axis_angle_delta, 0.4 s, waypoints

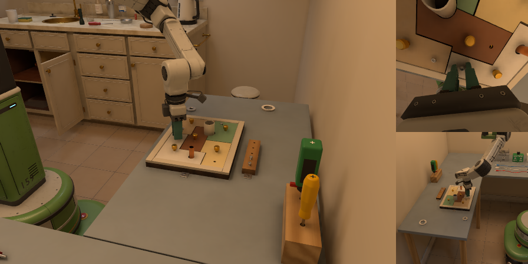R 603 96 41, 0 0 -100, 50 -87 0, 20. Base. Camera 918 -781 560, -23 84 -48, 96 26 0

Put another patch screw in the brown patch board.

position: 4.0 -1.0 4.5; rotation: 0.00 -0.02 1.00 4.8; gripper: 2.3
base: 0.0 0.0 0.0
